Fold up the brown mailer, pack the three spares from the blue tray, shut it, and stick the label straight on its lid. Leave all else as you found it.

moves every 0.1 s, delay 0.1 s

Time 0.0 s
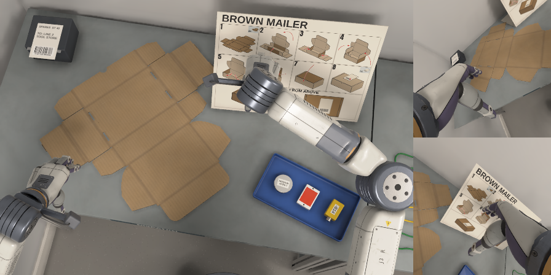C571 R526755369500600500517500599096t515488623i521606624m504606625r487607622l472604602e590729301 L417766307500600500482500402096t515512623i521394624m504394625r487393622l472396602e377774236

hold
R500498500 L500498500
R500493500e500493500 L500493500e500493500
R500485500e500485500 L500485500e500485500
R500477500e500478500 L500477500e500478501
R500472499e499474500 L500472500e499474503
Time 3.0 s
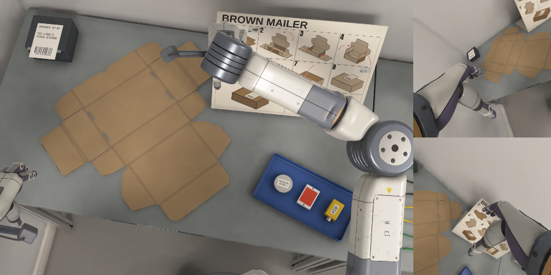C571 R499723369500600500500500600096t515488623i521606624m504606625r487607622l472604602e574698313 L402734290500600500499500400096t515512623i521394624m504394625r487393622l472396602e375742212

hold
hold
hold
hold
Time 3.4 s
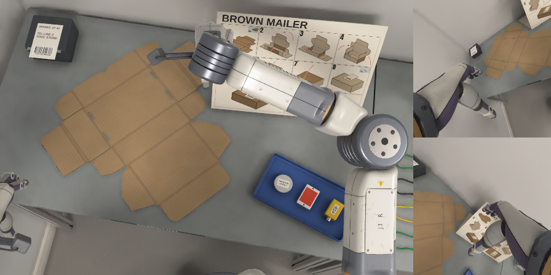C571 R499724369500600500500500600096t515488623i521606624m504606625r487607622l472604602e573698313 L403734289500600500500500400096t515512623i521394624m504394625r487393622l472396602e375742212

hold
R500500500 Lt507496501i500497499m500499500
Lt537473501i501491496m500491499r500496499
Lt557443487i503475486m500478495r499487495l497496497
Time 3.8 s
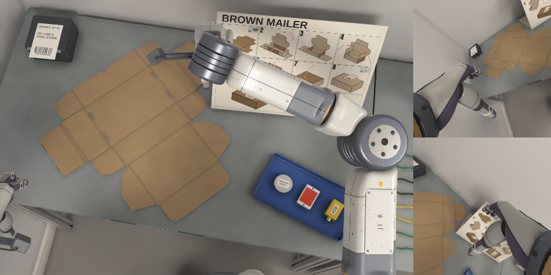C571 R499723369500600500500500600096t515488623i521606624m504606625r487607622l472604602e573698313 L402734289500600500500500400096t529505625i521391623m504391625r487392621l472396602e375742212

Lt549419466i505470479m500462483r496472485l494491493
Lt509414453i504473478m500465480r496470480l490484486
Lt485441465i503485485m501479484l491484485
Lt479471484i501495495m501492492r498491492l495493493
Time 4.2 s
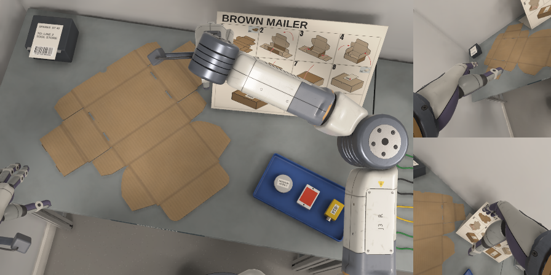C571 R499723369500600500500500600096t515488623i521606624m504606625r487607622l472604602e573698313 L402734289500600500500500400043t576415584i526363604m504351607r484362604l465385594e375742212

Lt488491497i499500500m500500499l498498497
Lt495506506i493523517m499525515r500511509l499502501
Lt492521512i491557526m499575515r503552521l502523512
Lt482535510i493577518m501599479r506591498l510562506
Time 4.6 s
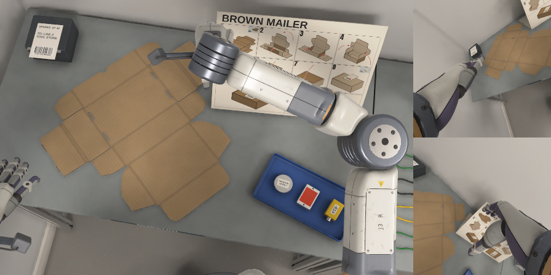C571 R499723369500600500500500600096t515488623i521606624m504606625r487607622l472604602e573698313 L402734289500600500500500400018t559404582i521376615m504366619r483365607l462384593e375742212

Lt467541499i498558505m503571454r506583459l515574476
Lt465543495m502529460r504545450l511549456
Lt467544494i500511498r502511470
Lt471542491i499507498m500502493l503501485
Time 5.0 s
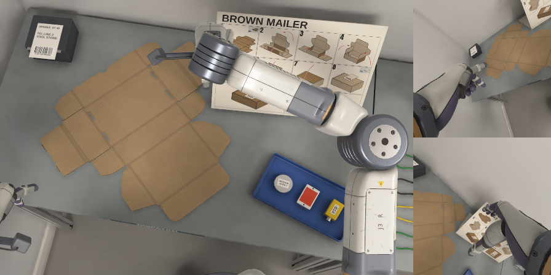C571 R499723369500600500500500600096t515488623i521606624m504606625r487607622l472604602e573698313 L402734289500600500500500400000t551413591i515439628m506456579r490460571l477462564e375742212

Lt473542489i499507498m500500495r500500495l501500496
Rt507504501i500503499m500501500 Lt475541490l500500498
Rt537527501i501509496m500509499r500504499 Li498504499
Rt557557487i503525486m500522495r499513495l497504497 Lt492532497i498503499
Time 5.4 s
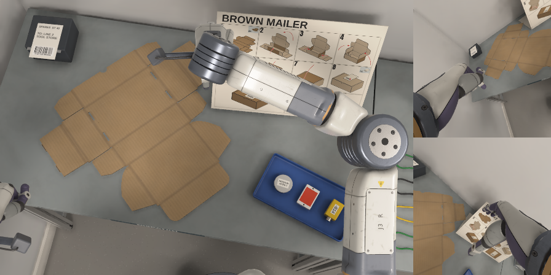C571 R499723369500600500500500600096t520491624i521607624m504607625r487607622l472604602e573698313 L402734289500600500500500400000t532437583i516446626m506456575r490460567l477462560e375742212

Rt549581466i505530479m500538483r496528485l494509493 Lt494511499
Rt509586453i504527478m500535480r496530480l490516486 Lt496504498i499504499
Rt485559465i503515485m501521484r497520484l491516485 Lt497502498i499504499
Ri501505495m501508492r498509492l495507493 Lt498501499
